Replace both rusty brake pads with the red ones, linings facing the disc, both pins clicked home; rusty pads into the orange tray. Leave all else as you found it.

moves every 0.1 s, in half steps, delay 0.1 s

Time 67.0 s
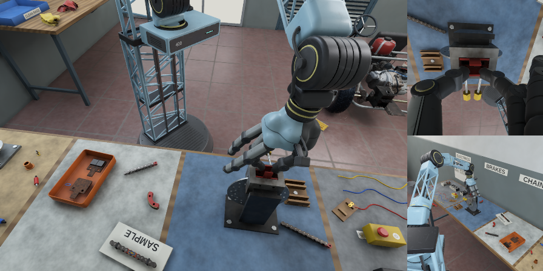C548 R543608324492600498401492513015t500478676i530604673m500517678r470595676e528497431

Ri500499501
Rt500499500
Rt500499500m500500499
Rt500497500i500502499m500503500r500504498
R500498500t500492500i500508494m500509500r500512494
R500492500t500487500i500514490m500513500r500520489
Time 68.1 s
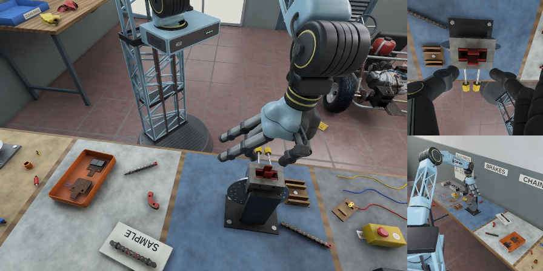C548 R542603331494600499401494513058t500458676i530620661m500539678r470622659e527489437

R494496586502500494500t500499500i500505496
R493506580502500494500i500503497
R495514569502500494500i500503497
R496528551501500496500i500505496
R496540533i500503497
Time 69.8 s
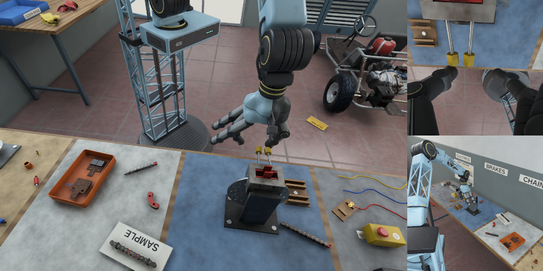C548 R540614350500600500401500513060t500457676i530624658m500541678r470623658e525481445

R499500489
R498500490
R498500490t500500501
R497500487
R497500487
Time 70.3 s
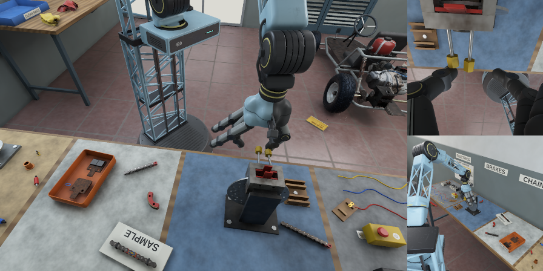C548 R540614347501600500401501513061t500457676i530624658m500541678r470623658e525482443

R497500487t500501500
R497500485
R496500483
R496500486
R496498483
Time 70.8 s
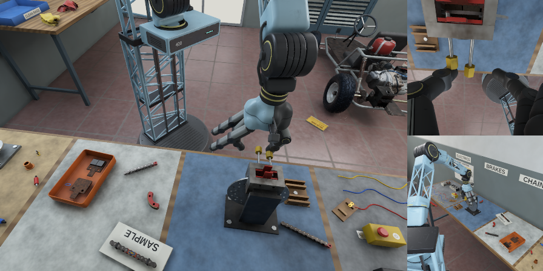C548 R540614345501600500401501512060t500457676i530624658m500541678r470623658e525484441

R497500482
R495500481
R494500479
R494500482t500501499
R495500481
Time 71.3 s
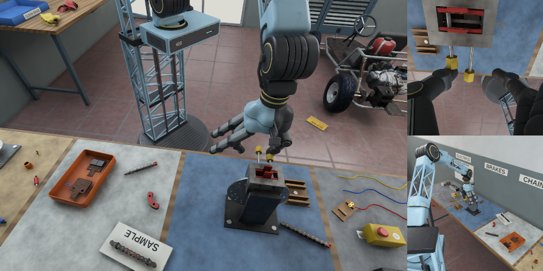C548 R539614342501600500401501511060t500457676i530624658m500541678r470623658e524485439

R495500481
R494500482
R494500482
R494498482
R495498481
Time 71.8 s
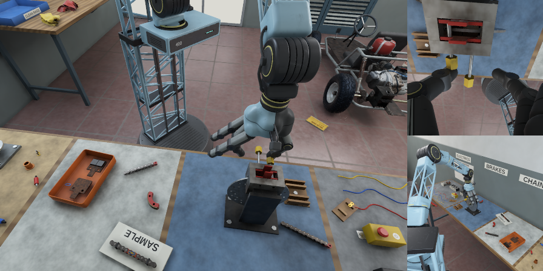C548 R539614339501600500401501511060t500457675i530624658m500541678r470623658e524487437

R494500482t500502500
R494500482
R496500483
R494500482
R494500482t500502501
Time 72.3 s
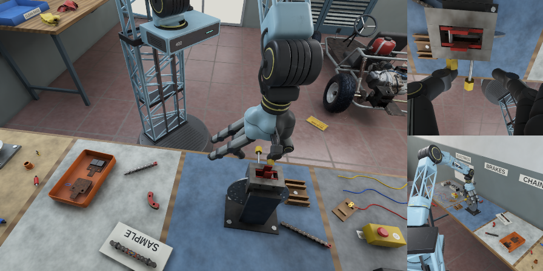C548 R539614337501600501401501510060t500457676i530624658m500541678r470623658e524488436

R494500482
hold
hold
R494500495t500501500
R497500510
R502502535
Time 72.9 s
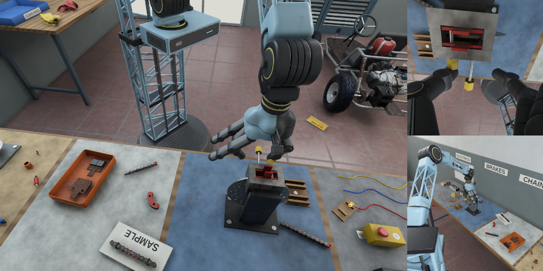C548 R539614337501600500401501510060t500457676i530624658m500541678r470623658e524487437

R504502561
R500500568t500500499
R491500560
R476500538t500499500
R467498517
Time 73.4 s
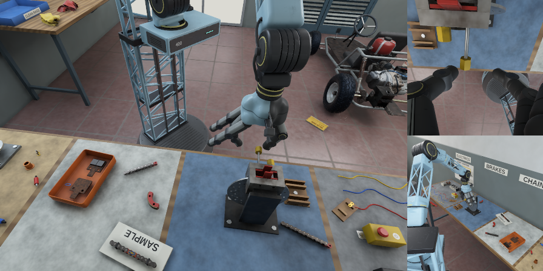C548 R537614351501600500401501513059t500458676i530624658m500541678r470623658e523479446

R471500504
R477500499
R488500498
hold
hold
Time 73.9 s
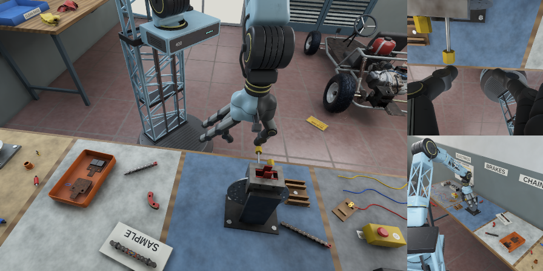C548 R532614352501600500401501513060t500457676i530624658m500541678r470623658e521478445

hold
hold
R500500497
R499500494
R498500490
R499498489
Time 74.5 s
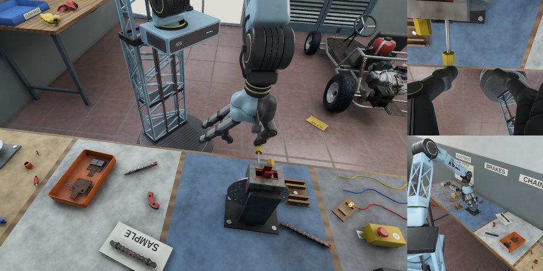C548 R532614351500600500401500513060t500457676i530624658m500541678r470623658e521478445

R499500489
R499500489
R497500487
R497500485
R497500485
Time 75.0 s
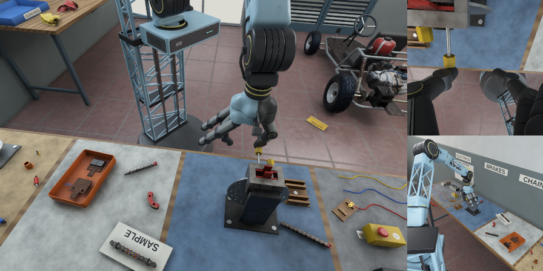C548 R531614348501600500401501512060t500458676i530624658m500541678r470623658e521480443

R499500486
R497500485t500499500
R495502481
R497502479
R496500476t500498500
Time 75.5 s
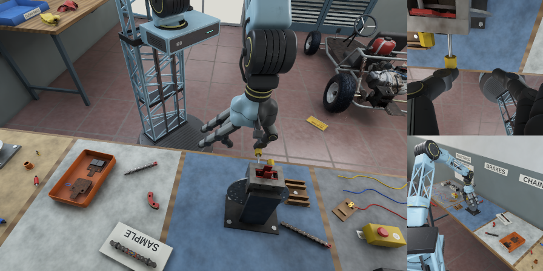C548 R531614346501600500401501511058t500459676i530624658m500541678r470623658e521481441

R495502478t500497500
R495500481
R496502476
R496502473t500497500
R496500471
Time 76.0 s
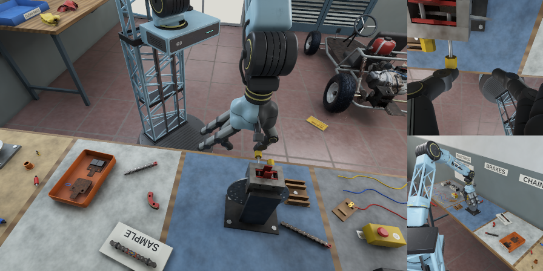C548 R531614345501600501400501510058t500459675i530624658m500541678r470623658e520482440

R496500468t500496501
R496502476t500496501
R497500479
R497502479t500496501
R498502477t500496501
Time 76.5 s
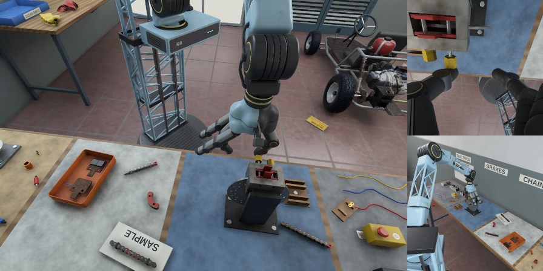C548 R530614340501600500401501511059t500458676i530624658m500541678r470623658e520484437

R497500479
R498502477
R498502477t500495501
R498502480
R498502480
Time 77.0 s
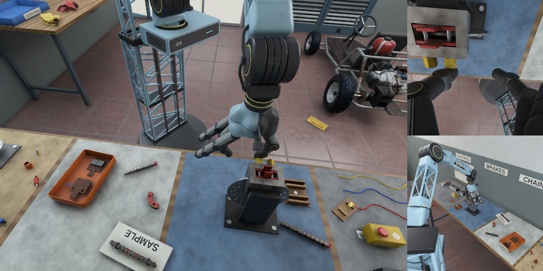C548 R530614338501600501401501510060t500458676i530624658m500541678r470623658e520485436

hold
hold
R500502487
R501502496
R502498510
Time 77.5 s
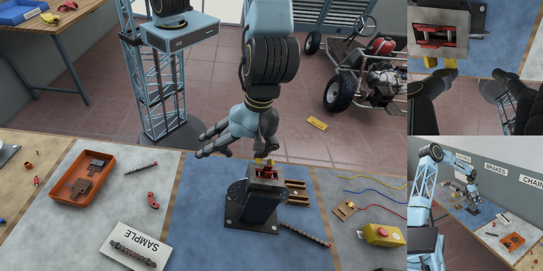C548 R530614338501600500401501510060t500457676i530624658m500541678r470623658e520485436

R505492525t500495500
R509474542
R509454549t500501499
R506432549t500504500
R505422544t500504500
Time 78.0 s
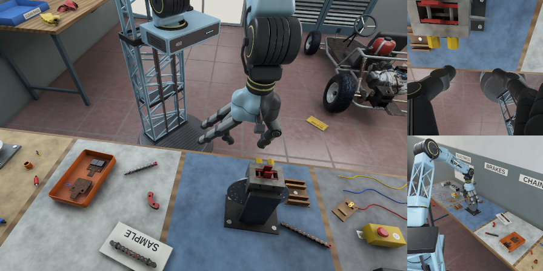C548 R531605348501600499401501513063t500454676i530624658m500541678r470623658e519476446

R506422539
R504432532
R503452521
R503470513
R501488506
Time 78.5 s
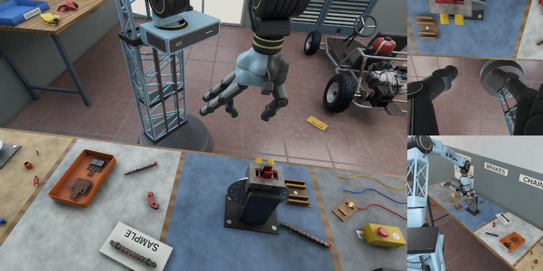C548 R532589355501600500401501513060t500457676i530624658m500541678r470623658e515467457

hold
hold
hold
hold
hold
